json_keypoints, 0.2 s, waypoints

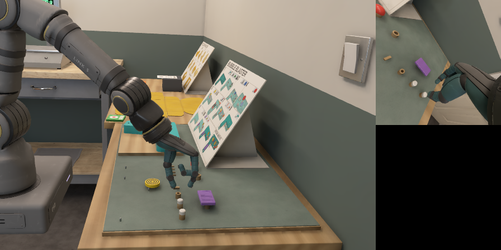R 475 -130 89, 3 -17 -99, 100 3 2, 14, tips 13 21 105, 13 58 106, 6 37 62. Base. Camera 402 -820 442, 11 95 -30, 99 -10 5
{"arm": {"points": [471.7, -109.8, 207.2, 458.0, -130.6, 88.6, 491.6, -129.7, 89.4], "thumb": [12.8, 20.9, 104.6], "index": [12.7, 57.7, 105.5], "middle": [5.6, 36.7, 61.9]}, "base": [0.0, 0.0, 0.000]}

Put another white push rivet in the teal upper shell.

{"arm": {"points": [472.5, -134.1, 193.9, 459.3, -155.6, 75.4, 493.2, -154.5, 76.3], "thumb": [13.4, 21.2, 104.4], "index": [12.6, 57.8, 105.5], "middle": [5.5, 36.7, 61.2]}, "base": [0.0, -0.1, 0.000]}
